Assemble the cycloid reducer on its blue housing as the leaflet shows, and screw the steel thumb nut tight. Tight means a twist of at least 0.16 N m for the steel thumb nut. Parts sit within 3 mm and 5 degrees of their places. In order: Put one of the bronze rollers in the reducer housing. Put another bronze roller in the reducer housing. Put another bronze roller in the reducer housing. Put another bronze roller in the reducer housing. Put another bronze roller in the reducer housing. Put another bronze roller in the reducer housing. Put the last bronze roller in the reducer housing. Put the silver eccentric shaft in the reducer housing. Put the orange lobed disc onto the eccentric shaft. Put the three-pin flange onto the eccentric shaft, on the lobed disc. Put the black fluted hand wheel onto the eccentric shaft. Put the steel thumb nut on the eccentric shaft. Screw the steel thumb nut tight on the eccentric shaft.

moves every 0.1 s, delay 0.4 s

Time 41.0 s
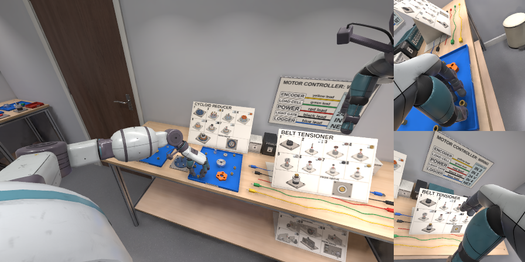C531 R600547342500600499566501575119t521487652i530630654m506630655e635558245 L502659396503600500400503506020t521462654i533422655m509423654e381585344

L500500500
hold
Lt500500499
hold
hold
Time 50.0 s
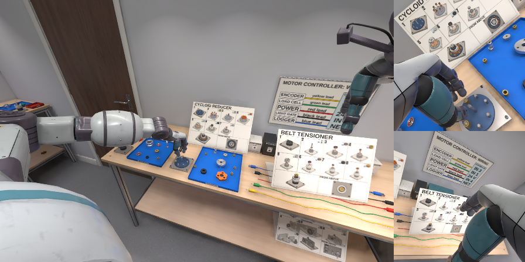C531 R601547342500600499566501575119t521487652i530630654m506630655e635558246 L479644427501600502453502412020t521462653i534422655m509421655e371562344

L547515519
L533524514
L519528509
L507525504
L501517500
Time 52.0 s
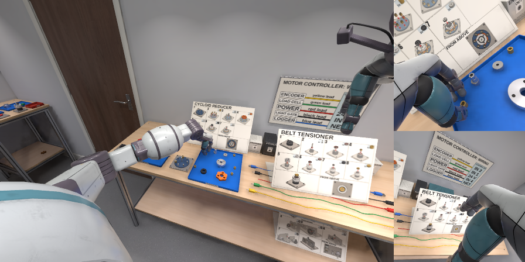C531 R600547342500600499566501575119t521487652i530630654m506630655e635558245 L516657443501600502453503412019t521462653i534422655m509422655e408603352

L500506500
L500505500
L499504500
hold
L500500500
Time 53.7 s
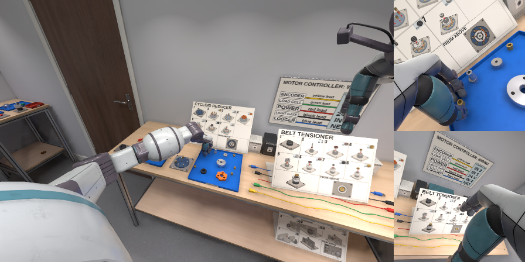C531 R600547342500600499566501575119t521487652i530630654m506630655e635558245 L516661443501600502453503412015t522460654i534425655m509425655e409604352

L500501500t500495498i499500499m500501499
Lt501491497i499502498m500502498
L500501500i499504498m500504498
hold
L500501500
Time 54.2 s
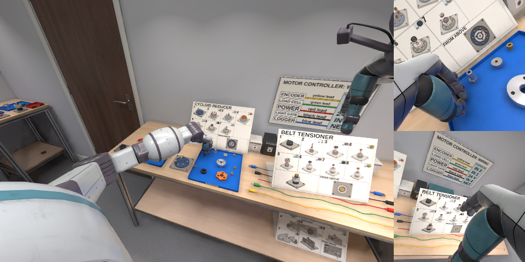C531 R600547342500600499566501575119t521487652i530630654m506630655e635558245 L516661443501600502453503412004t522455654i534431655m509431655e409604352

hold
hold
L500502500
hold
hold
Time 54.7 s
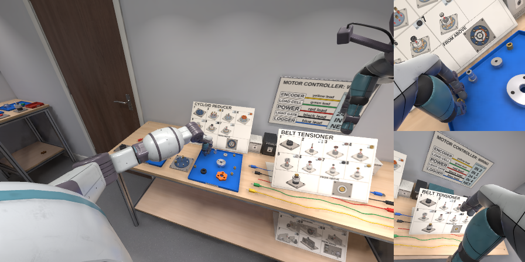C531 R600547342500600499566501575119t521487652i530630654m506630655e635558245 L516661443501600502453503412003t522453653i534430654m509431654e409605352

hold
L500495500
L500489500
L498477500500499500500
L494470497500497500500
L483464492500496500500
L470466485500495500500
L457476479500494500500
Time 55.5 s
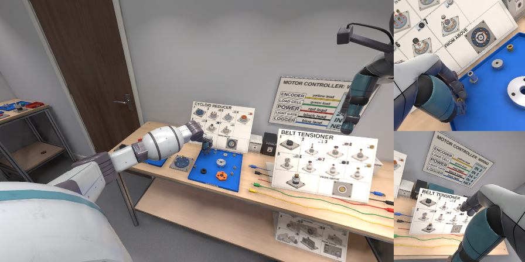C531 R600547342500600499566501575119t521487652i530630654m506630655e635558245 L516658443501600502453503412003t522453653i534429654m509431654e409604352

L450489475500494500500
L449500474499494501500e447459483
L453506476499495501500
L468515484499496500500
L483524491499498500500
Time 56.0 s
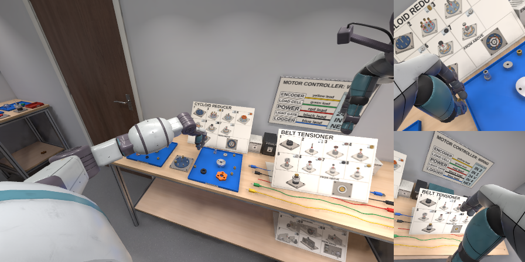C531 R600547342500600499566501575119t521487652i530630654m506630655e635558245 L503644437501600503461504408002t522453653i534429654m509431654e396595350

L495523497
L499516500
L500507501
hold
hold
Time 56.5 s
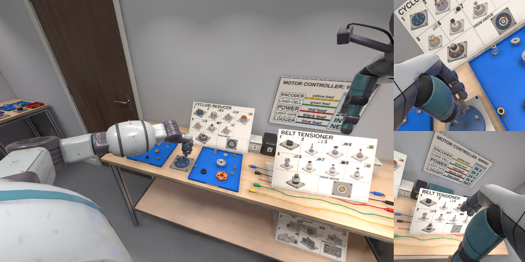C531 R600547342500600499566501575119t521487652i530630654m506630655e635558245 L486650428501600503467503406002t522453653i534429654m509431654e378580344

hold
Lt499493498i499505499m500503499
L500501500
L500502500
L500503499
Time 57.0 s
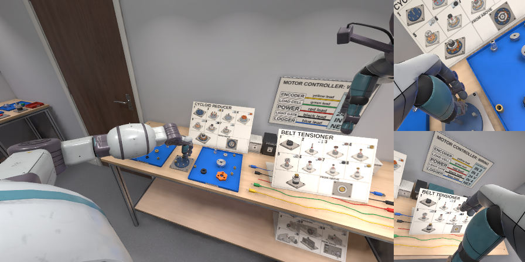C531 R600547342500600499566501575119t521487652i530630654m506630655e635558245 L486653428501600503467503406002t522453653i534429654m509431654e378582343

L500504499
L500504500
L500503500
L500502500
L500502500
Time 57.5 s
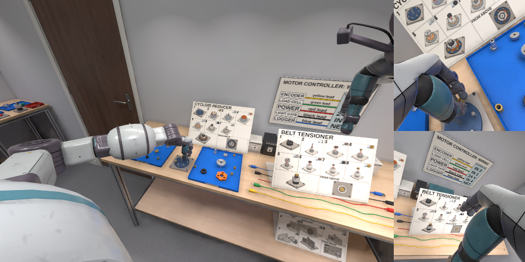C531 R600547342500600499566501575119t521487652i530630654m506630655e635558245 L486654428500600503467503406002t521453653i534430655m509431654e378582343

L500503500t501492498i499505498m500504499
L500504500
L500505500
L500506500
L500505500
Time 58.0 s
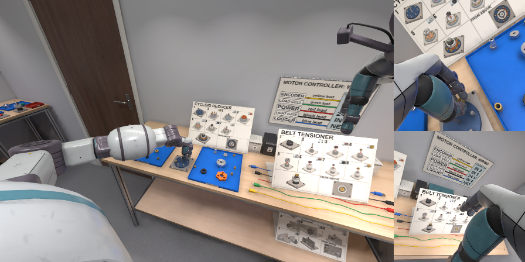C531 R600547342500600499566501575119t521487652i530630654m506630655e635558245 L486655428500600503467503406002t521453653i534430655m509431654e378583343

L500505500
L500504500
hold
L500500500
hold
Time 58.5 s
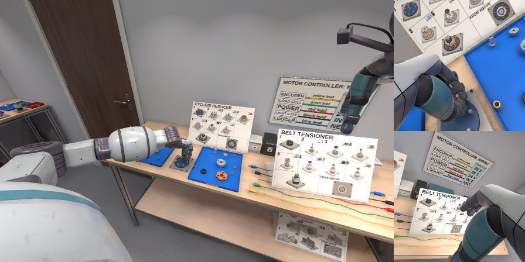C531 R600547342500600499566501575119t521487652i530630654m506630655e635558245 L486657428500600503467503406002t521453653i534430654m509431654e379584343

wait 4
Lt502493498i499504499m500502499
Lt501497499i499502499m500501499
Lt500501500i500499500m500499500
hold
Lm500499500
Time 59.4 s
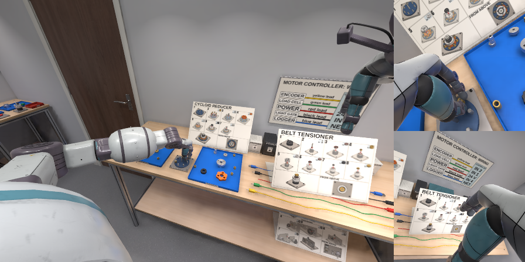C531 R600547342500600499566501575119t521487652i530630654m506630655e635558245 L486658428500600503467503406002t521453653i534430654m509431654e379584342

Lt500501500i500499500m500499500
Lt500502500i500498500m500497500
Lt500507500i500494500m500493500
Lt500508500i499493500m500491500
Lt500508499i499495500m500494500
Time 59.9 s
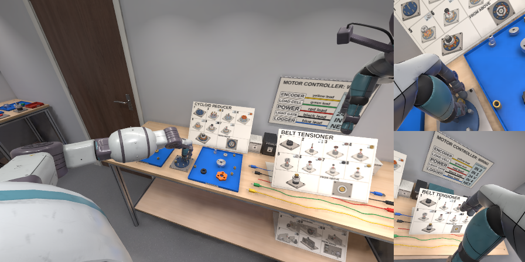C531 R600547342500600499566501575119t521487652i530630654m506630655e635558245 L486658428500600503467503406005t521455653i534428655m509430654e379584342

Lt500506499i500499500m500498500
Li500501500m500501500
Lt500499500
L500495500t500497501
L500488500
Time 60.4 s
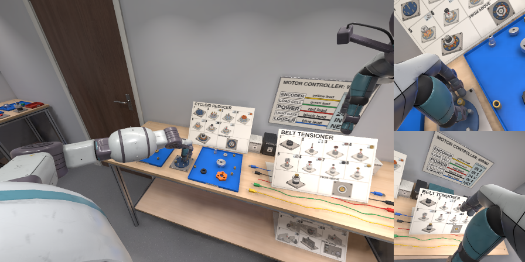C531 R600547342500600499566501575119t521487652i530630654m506630655e635558245 L486658428500600503467503406022t521463653i533421655m509421654e379584342

L503475499
L508466496500501500500
L522467490500502500500
L538477483500504500500
L550491478499504500500
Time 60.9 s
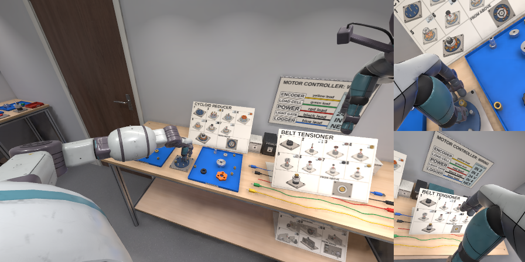C531 R600547342500600499566501575119t521487652i530630654m506630655e635558245 L486655428500600503467503406020t521462653i534422654m509422654e378583343

L553497477500504501500
L553500477500504501500
L553500477500505500500e537530509
L552500476500505500500e539527509
L552500476500504500500e540526508
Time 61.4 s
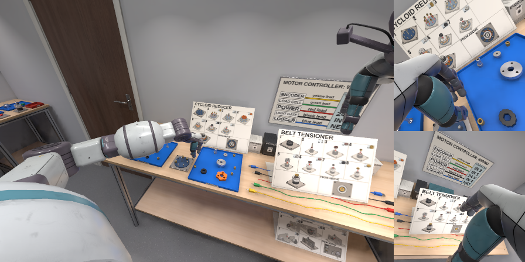C531 R600547342500600499566501575119t521487652i530630654m506630655e635558245 L501643421501600503463503407019t521462653i534423654m509422654e384587346

L552501476500504500500e542525506
L552503477500504500500e543523505
L548509478500504500500
L543516481500504500500
L529523487500503499500
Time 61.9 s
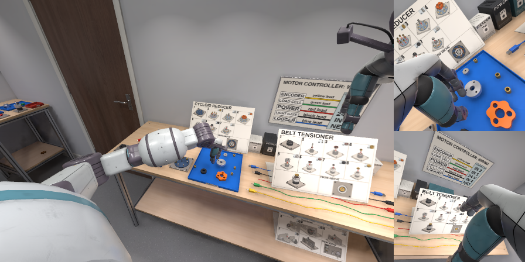C531 R600546342500600499566501575119t521487652i530630654m506630655e635558245 L528643409501600503456503410019t521462653i534423654m509422654e403603350

L516526492500503499500
L505523497
L501516499
L500507500
L500504500
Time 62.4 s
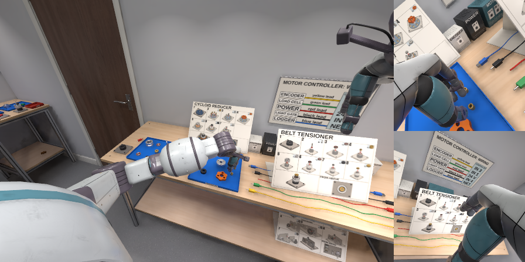C531 R600547342500600499566501575119t521487652i530630654m506630655e635558245 L548650400501600503450503413019t521462653i534423654m509422654e422614350

hold
hold
hold
hold
L500502502
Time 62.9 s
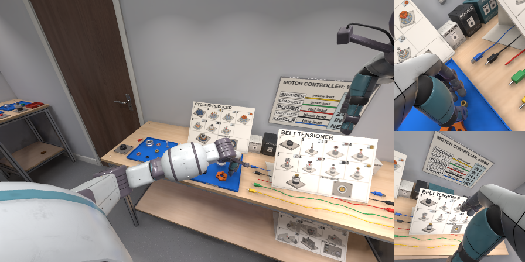C531 R600547342500600499566501575119t521487652i530630654m506630655e635558245 L549656399501600503449503414019t521462653i534423654m509422654e423617348

L501504503
L501505502
L501505501
L500505500
L500505500
L500505500
L500505500
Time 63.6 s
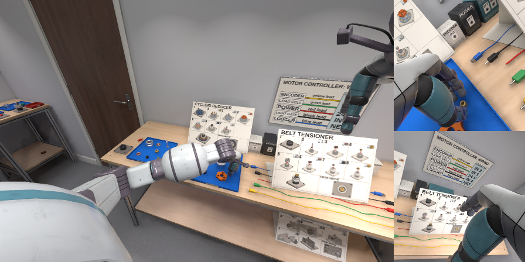C531 R600547342500600499566501575119t521487652i530630654m506630655e635558245 L549657400501600503449503414019t521462653i534423654m509422654e423617348

L500505500
L500504500
hold
L500500500
Lt501500500
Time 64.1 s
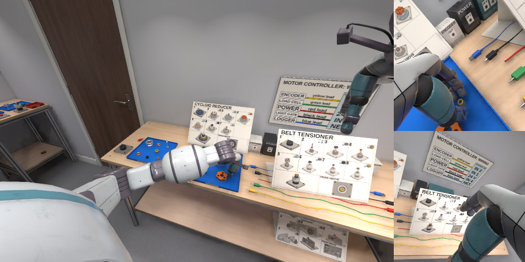C531 R600547342500600499566501575119t521487652i530630654m506630655e635558245 L549660400501600503449503414019t521462653i534423654m509422654e423618347

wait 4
Lt500498500i500501500m500501500
Lt500495500i500505500m500505500
hold
Lt500495500i500505500m500505500
Lt500495500i500505500m500505500
Lt500495500i500505500m500505500
Lt500495500i500505500m500505500
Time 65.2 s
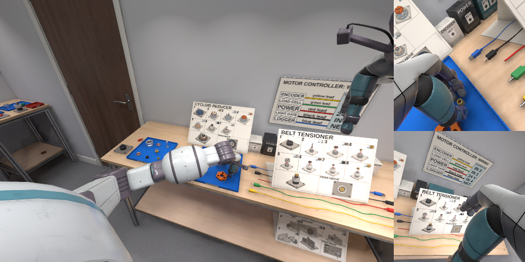C531 R600547342500600499566501575119t521487652i530630654m506630655e635558245 L549660400501600503449503414017t521460653i534424655m509424654e423618347

Lt500497498i500501499m500500499
L500501501t500494498i499502499m500501499
Lt501490496i499503498m500502498
L500501500t501491497i499504498m500504498
Li499505498
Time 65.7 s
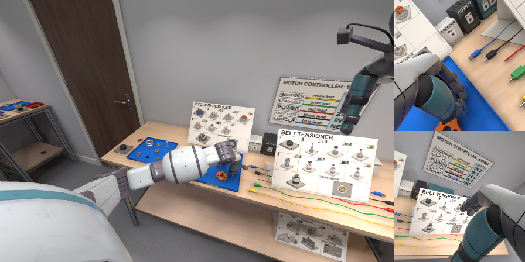C531 R600547342500600499566501575119t521487652i530630654m506630655e635558245 L549660400501600503449503414005t522455654i534430655m509431655e423618347

L500501500
Li498506498
L500502500
hold
hold
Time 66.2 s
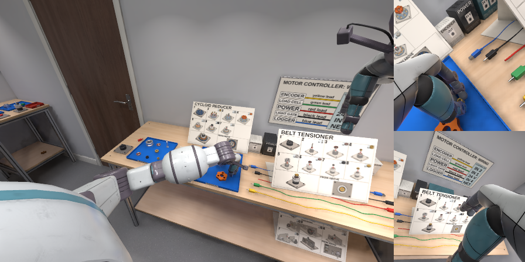C531 R600547342500600499566501575119t521487652i530630654m506630655e635558245 L549661400501600503449503414002t522453652i534430654m509430654e423618347

hold
hold
L500501500
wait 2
L500495500
L499489500
L498477501500502500500
L494469502500505500500
L481464508500509500500
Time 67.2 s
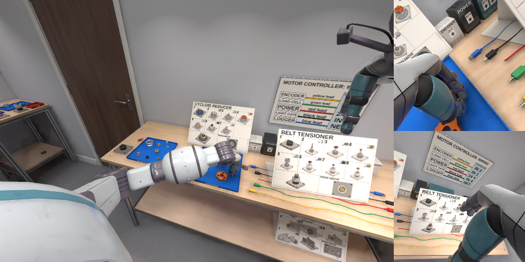C531 R600547342500600499566501575119t521487652i530630654m506630655e635558245 L549661400501600503449503414002t522453652i534430654m509431654e423618347

L466467513500511500500
L453477518500512500500
L446489520499512500500e445460499
L442497521499512500500
L442498523499512500500
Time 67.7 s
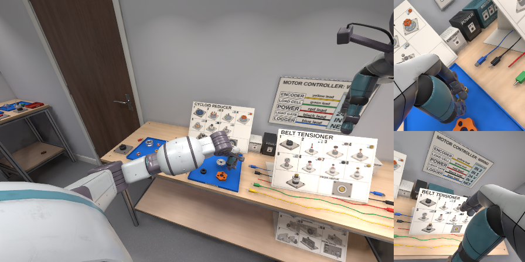C531 R600547342500600499566501575119t521487652i530630654m506630655e635558245 L544648402501600503442503419003t522453652i534430654m509431654e419613350

L442500522499512500500
L442500522499512499500
L442501522499512499500
L442500522499512500500
L442501522499512500500
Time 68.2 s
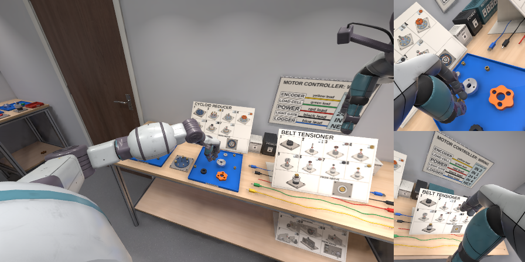C531 R600547342500600499566501575119t521487652i530630654m506630655e635558245 L518643412501600503426503432003t522453652i534430654m509431654e394593349

L443501522500512500500
L445503522500512500500
L450506520500511500500
L465516514499507500500
L481523507499504500500
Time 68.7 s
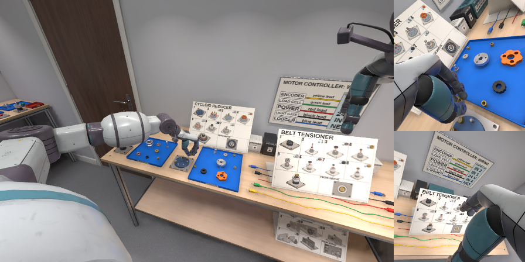C531 R600547342500600499566501575119t521487652i530630654m506630655e635558245 L489643423502600501414502450003t522453652i534430654m509431654e376571345

L494522502
L498516501
L500507500
hold
L500500499
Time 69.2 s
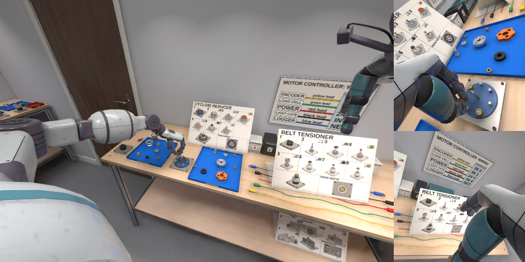C531 R600547342500600499566501575119t521487652i530630654m506630655e635558245 L471650430503600501408503462003t522453652i534430654m509431654e372563343

hold
hold
L501501501
L501502501500501500500
L501504500
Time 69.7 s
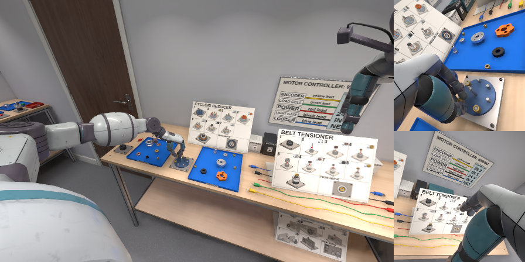C531 R600547342500600499566501575119t521487652i530630654m506630655e635558245 L471653430502600501408502462003t522453652i534430654m509431654e372566343

L500505500
L500504500
L500503500
L500502500
L500503500
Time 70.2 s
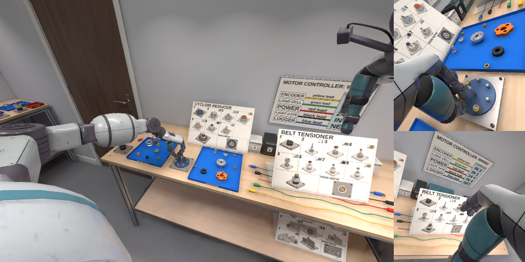C531 R600547342500600499566501575119t521487652i530630654m506630655e635558245 L471654430502600501407502463003t522453652i534430654m509431654e373568343

L500503500
L500504500
L500504500
L500505500
L500505500
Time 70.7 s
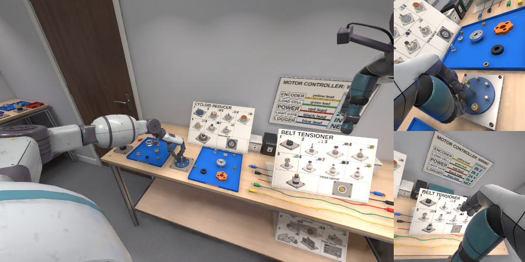C531 R600547342500600499566501575119t521487652i530630654m506630655e635558245 L471656430502600501407502463003t522453652i534430654m509431654e373569343

L500505500
L500504500
hold
L500500500
hold
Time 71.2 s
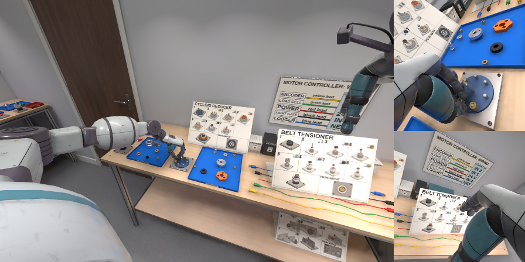C531 R600547342500600499566501575119t521487652i530630654m506630655e635558245 L471658430502600501407502463003t521453652i533430654m509431654e373570343

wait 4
Lt501495499i499505499
Lt500498500i500502500m500501500
Lt500501500i500499500m500499500
hold
Lm500499500
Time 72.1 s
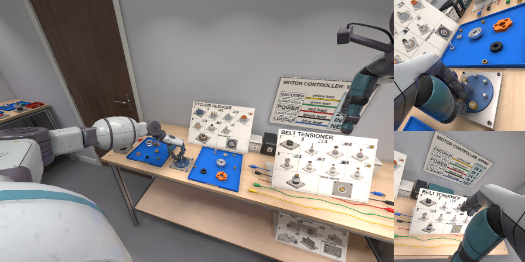C531 R600547342500600499566501575119t521487652i530630654m506630655e635558245 L471658430502600501407502463003t521453652i533430654m509431654e373571343

Lt500501500i500499500m500499500
Lt500503500i500497500m500497500
Lt500507500i500493500m500493500
Lt500508500m500492500
Lt500504500i500496500m500496500
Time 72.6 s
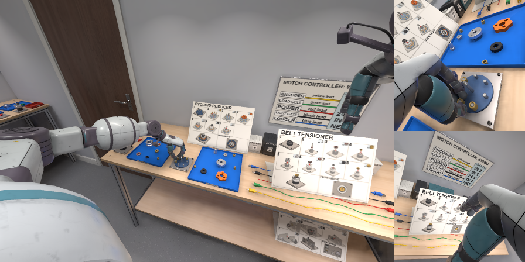C531 R600547342500600499566501575119t521487652i530630654m506630655e635558245 L471658430502600501407502463006t521455653i534429655m509429654e373571343

L500499500i500499500
L500493500m500500501
L501484500
L507471501500502500500
L516464501500506500500
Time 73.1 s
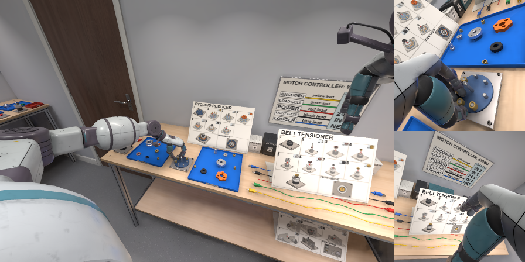C531 R600547342500600499566501575119t521487652i530630654m506630655e635558245 L471658430502600501407502463020t521462653i534422655m509422654e373571343

L533470504500510500500
L548483506500512500500
L559495508499513500500
L562499509500513501500
L563500508500513501500
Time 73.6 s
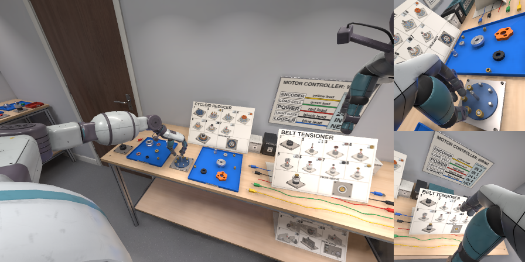C531 R600546342500600499566501575119t521487652i530630654m506630655e635558245 L474648430502600501406502466020t521462653i534422655m509422655e373568344

L561499506500513500500e561525523
L560498506500514500500e562518522
L560499507501514500500e563513520
L561501507501513500500
L561500508501513500500
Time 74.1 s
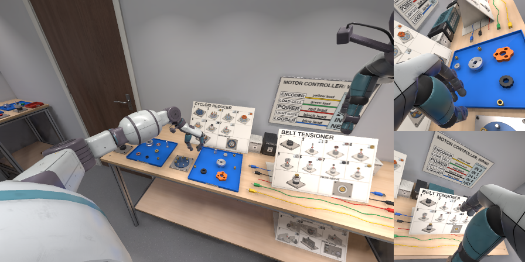C531 R600547342500600499566501575119t521487652i530630654m506630655e635558245 L501644434502600500401502487020t521462653i534422655m509422655e397590352

L560500507501513500500
L559502506500513500500
L556508506500513500500
L550515506501512500500
L535524505501510501500
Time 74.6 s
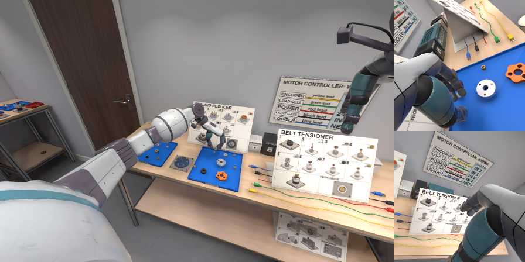C531 R600546342500600499566501575119t521487652i530630654m506630655e635558245 L535643437502600499401502514020t521462653i534422655m509422655e437596364

L519527503501507501500
L506523501
L500516500501501500500
L499507501
hold
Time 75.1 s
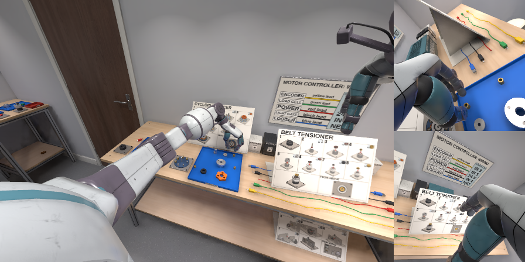C531 R600547342500600499566501575119t521487652i530630654m506630655e634558245 L557649440502600498406503533020t521462653i534422655m509422655e465592366

hold
hold
hold
L500500499
L501501499
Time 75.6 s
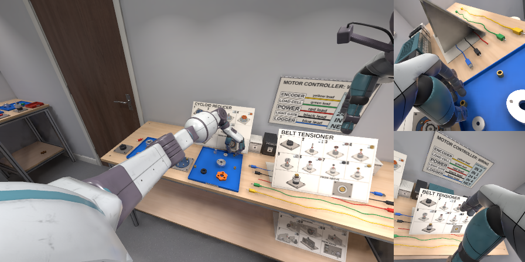C531 R600546342500600499566501575119t521487652i530630654m506630655e635558245 L559656440502600499407502536020t521462653i534422655m509422655e471593365

L502502498
L503503498
L502504498
L501505499
L500506500
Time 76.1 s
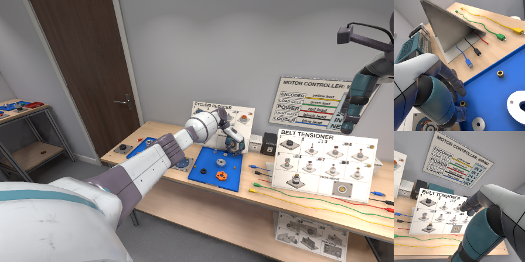C531 R600546342500600499566501575119t521487652i530630654m506630655e635558245 L560656440502600499407502536020t521462653i534422655m509422655e471593365

L500506500
L500506500
L500505500
L500505500
L500505500
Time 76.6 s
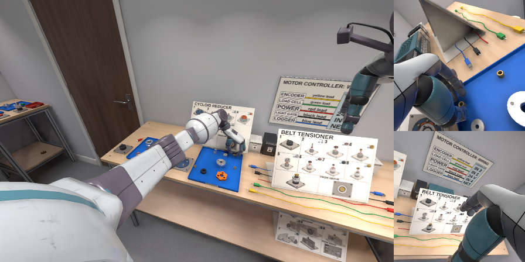C531 R600547342500600499566501575119t521487652i530630654m506630655e635558245 L560658439502600499407502536020t521462653i534422655m509422655e472594364

hold
hold
L500500500t500500501
hold
hold
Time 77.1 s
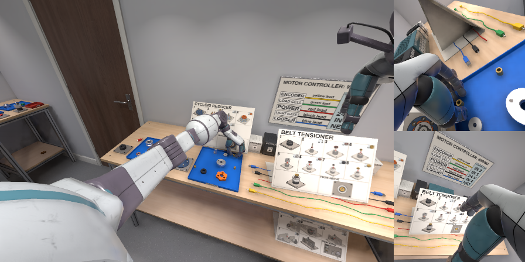C531 R600546342500600499566501575119t521487652i530630654m506630655e635558245 L560660439502600499407502536020t521462653i534422655m509422655e473594364

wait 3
Lt500496500i500503500m500504500
Lt500494500i500505500m500506500
Li500505500
Lt500493499i500505500m500506499
Lt500493499i500505500m500506499
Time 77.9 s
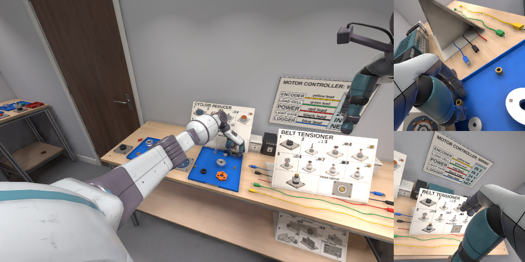C531 R600547342500600499566501575119t521487652i530630654m506630655e635558245 L560660440502600499407502536019t521461654i534422655m509422655e473594364

Li500505500m500506500
Lt500498499i500501499m499500500
Lt500495498i499502499m500500499
Lt501491497i499503499m500502498
L500501500t501490497i499504499m500504498
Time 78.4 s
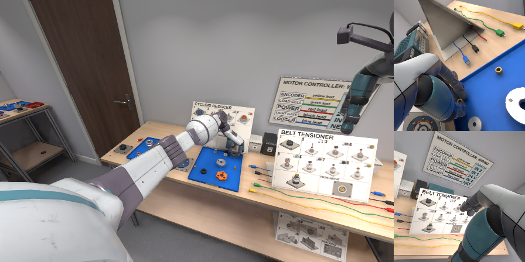C531 R600547342500600499566501575119t521487652i530630654m506630655e635558245 L560660440502600499407502536006t521455654i534429655m509431654e473594364

L500501500
Li499505498
L500502500
Li499506498
hold
